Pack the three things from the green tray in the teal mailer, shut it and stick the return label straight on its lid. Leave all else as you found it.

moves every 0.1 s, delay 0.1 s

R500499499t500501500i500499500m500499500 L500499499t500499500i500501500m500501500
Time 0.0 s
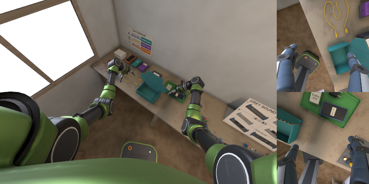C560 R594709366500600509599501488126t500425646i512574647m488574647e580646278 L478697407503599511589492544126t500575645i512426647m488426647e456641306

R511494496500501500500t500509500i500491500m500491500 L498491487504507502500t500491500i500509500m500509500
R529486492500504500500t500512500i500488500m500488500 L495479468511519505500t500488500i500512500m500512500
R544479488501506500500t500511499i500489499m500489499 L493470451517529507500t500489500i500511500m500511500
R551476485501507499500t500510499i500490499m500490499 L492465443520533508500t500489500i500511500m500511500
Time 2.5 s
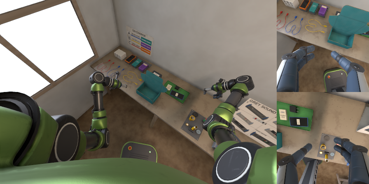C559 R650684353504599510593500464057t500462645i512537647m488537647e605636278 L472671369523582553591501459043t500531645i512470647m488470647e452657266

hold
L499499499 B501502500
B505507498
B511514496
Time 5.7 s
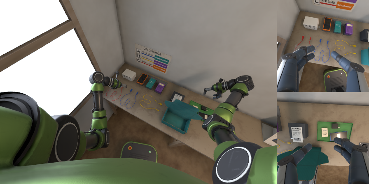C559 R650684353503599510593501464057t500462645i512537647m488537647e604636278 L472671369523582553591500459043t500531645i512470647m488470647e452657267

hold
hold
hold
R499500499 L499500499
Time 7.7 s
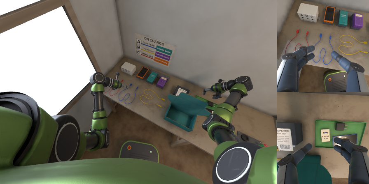C559 R650686353504599510593500464057t500462645i512537647m488537647e605636278 L472673369523582553591500459043t500531645i512470647m488470647e452657266

R499520499e501524501 L499521499e500525502
R499514499e501521501 L499515499e500522504
R499507499 Le500514504
hold
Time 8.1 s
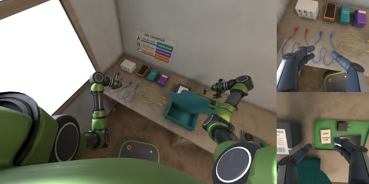C559 R650684353503599510593500464057t500462645i512537647m488537647e605635278 L472671369523582553591500459043t500531645i512470647m488470647e452656266

hold
hold
R502521498t500499500
R505542497
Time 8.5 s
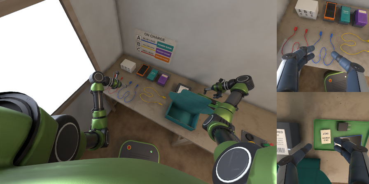C559 R650684353504599510593500464057t500462645i512537647m488537647e605636278 L472671369523582553591500459043t500531645i512470647m488470647e452657267

R506558496500501500500
R507557495
R504539495500501499500 L500500499
R502519496
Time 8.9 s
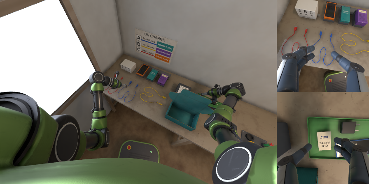C559 R652705352503599509593501463058t500462645i512537647m488537647e607634279 L472671369523582553591500459043t500531645i512470647m488470647e452657266

hold
hold
hold
R499510499
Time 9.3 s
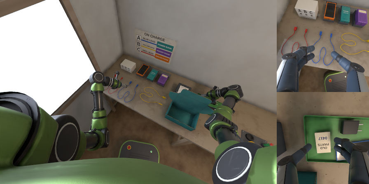C559 R653706351504599510593500463058t500462645i512537647m488537647e607634279 L472671369523582553591500459043t500531645i512470647m488470647e452657266

R499521499
R500526499
R500522499
R500515499
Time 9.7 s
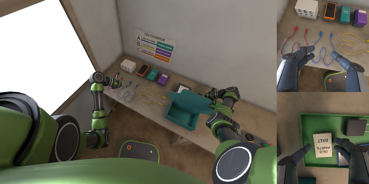C559 R653714351504599509593500463058t500462645i512537647m488537647e609632281 L472671369523582553591500459043t500531645i512470647m488470647e452657266

R499508499
hold
R498504499m500502501
hold
